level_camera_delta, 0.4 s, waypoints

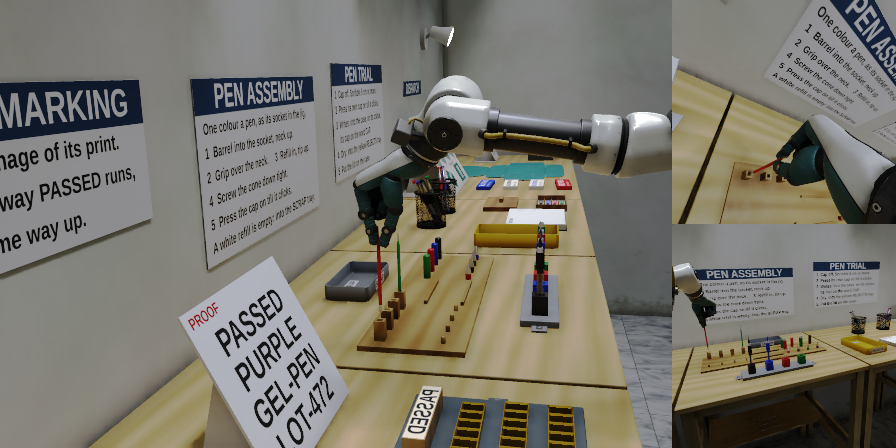R 50 226 1008, -7 100 5, -80 -9 59, 0, tips 15 36 125, 16 52 126, 6 44 71, -10 41 63, -21 39 58. Base. Camera 394, -1 20 98, 100 5 0

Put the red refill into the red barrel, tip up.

R617432577500510501501t501505499i500499499m500500501r500500500l500500500 B500500500
